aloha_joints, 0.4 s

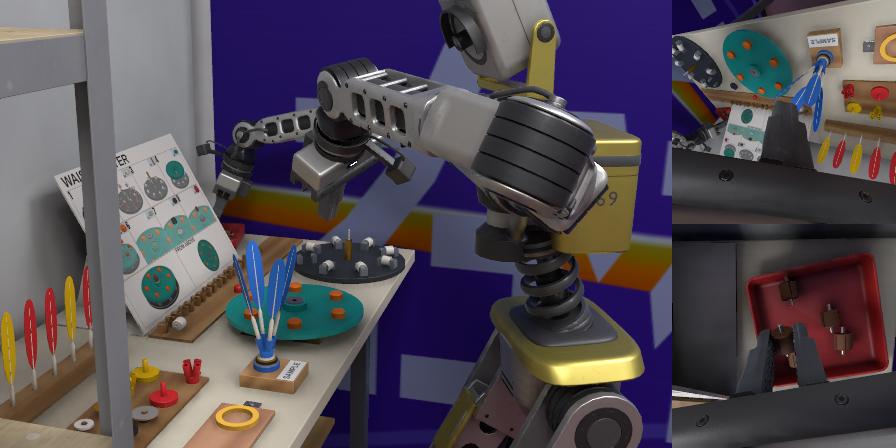R joints 80 70 -98 44 -70 54 -23, 487 -655 65, 39 -6 -92, -15 -99 0, 18. L joints 128 63 -105 132 -54 59 -164, 310 99 291, 6 -57 -82, 77 55 -33, 0. Torso joints 394. Base. Camera 416 1164 582, -10 -95 -28, -99 11 1
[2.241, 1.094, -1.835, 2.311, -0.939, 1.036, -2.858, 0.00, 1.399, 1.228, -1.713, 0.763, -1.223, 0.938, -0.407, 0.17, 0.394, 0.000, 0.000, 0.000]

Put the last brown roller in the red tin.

[2.240, 1.093, -1.835, 2.311, -0.938, 1.036, -2.859, 0.00, 1.377, 1.181, -1.696, 0.673, -1.188, 0.926, -0.445, 0.00, 0.394, 0.000, 0.000, 0.000]
